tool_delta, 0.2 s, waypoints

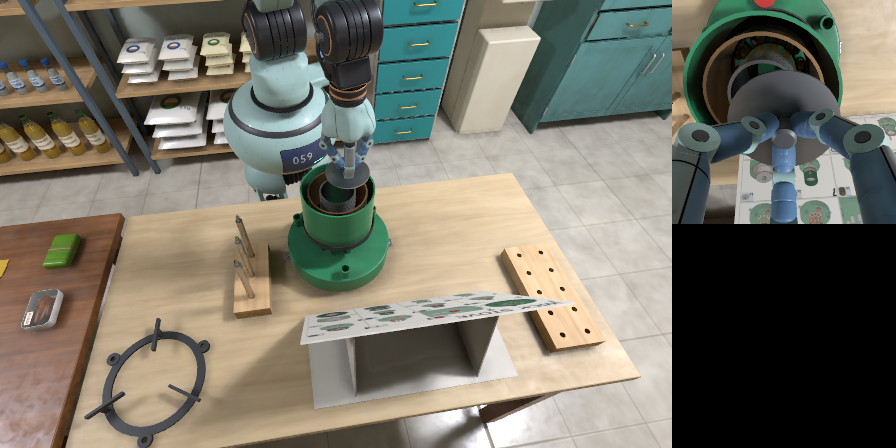R 17 471 499, 1 100 0, 89 -1 -45, 11, tips 0 -13 146, 12 7 146, -12 7 146. Base. Camera 766, -1 80 61, 100 1 0

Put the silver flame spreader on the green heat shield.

R492483517501500500489t500515492i480488487m519489488 B500500500
